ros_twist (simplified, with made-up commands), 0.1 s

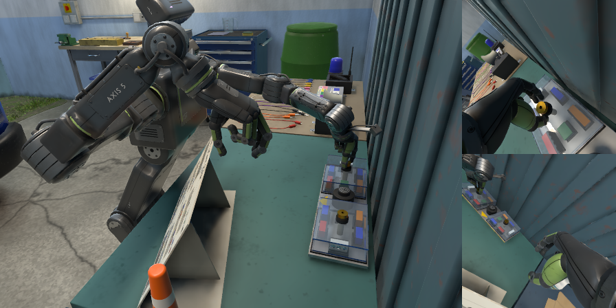R 403 -419 383, 0 0 -100, 97 26 0, 46, tips 15 16 124, 24 77 126, 6 77 125, -10 40 66, -21 39 59. L 620 93 96, 0 0 -100, -27 -96 0, 33, tips 15 -23 125, 24 -70 126, 6 -71 125, -10 -40 66, -22 -39 60. Base. Camera 569 -922 660, -30 83 -48, 95 31 -5

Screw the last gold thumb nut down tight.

right_twist: {linear: {x: 0.000, y: 0.000, z: 0.000}, angular: {x: 0.00, y: 0.00, z: 0.00}}
right_gripper: {position: 0.046}
right_thumb: {thumb_x: 0.000, thumb_y: 0.000, thumb_z: 0.000}
right_index: {index_x: 0.000, index_y: 0.000, index_z: 0.000}
right_middle: {middle_x: 0.000, middle_y: 0.000, middle_z: 0.000}
right_ring: {ring_x: 0.000, ring_y: 0.000, ring_z: 0.000}
right_little: {little_x: 0.000, little_y: 0.000, little_z: 0.000}
left_twist: {linear: {x: 0.000, y: 0.000, z: 0.000}, angular: {x: 0.00, y: 0.00, z: 0.00}}
left_gripper: {position: 0.028}
left_thumb: {thumb_x: -0.001, thumb_y: -0.042, thumb_z: 0.000}
left_index: {index_x: 0.000, index_y: 0.036, index_z: -0.001}
left_middle: {middle_x: 0.000, middle_y: 0.034, middle_z: 0.000}
left_ring: {ring_x: 0.000, ring_y: 0.000, ring_z: 0.000}
left_little: {little_x: 0.000, little_y: 0.000, little_z: 0.000}
cmd_vel: {linear: {x: 0.000, y: 0.000}, angular: {z: 0.00}}
